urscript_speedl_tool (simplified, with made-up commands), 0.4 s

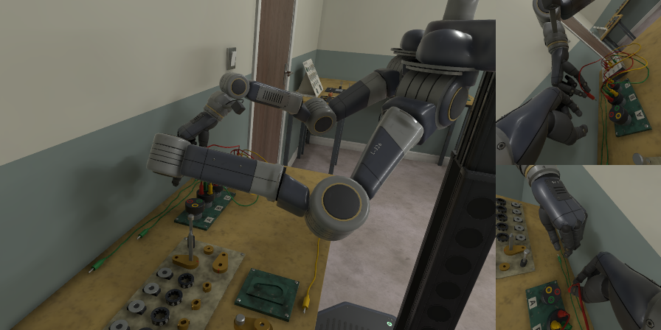R -128 359 811, -2 100 -4, -91 -3 -41, 0, tips 14 38 126, 16 55 126, 7 44 68, -10 42 60, -21 40 54. L -153 361 727, -23 87 43, -6 43 -90, 9, tips 15 -30 125, 16 -63 126, 7 -44 74, -10 -40 66, -21 -39 60. Base. Camera 1333, 2 40 91, 100 -6 0

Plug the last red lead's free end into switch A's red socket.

right: speedl(in_tool([-0.003, 0.022, 0.094, 0.08, 0.07, 0.09]), a=5)
right: rq_move(255)
right: set_thumb([0.000, 0.000, 0.000])
right: set_index([0.000, 0.000, 0.000])
right: set_middle([0.000, 0.000, 0.000])
right: set_ring([0.000, 0.000, 0.003])
right: set_little([0.000, 0.000, 0.000])
left: speedl(in_tool([-0.064, 0.083, 0.012, -0.13, -0.52, 0.30]), a=5)
left: rq_move(233)
left: set_thumb([0.000, 0.000, 0.000])
left: set_index([0.000, 0.000, 0.000])
left: set_middle([0.000, 0.000, 0.000])
left: set_ring([0.000, 0.000, 0.000])
left: set_little([0.000, 0.000, 0.000])
set_base([0.000, 0.000, 0.000])
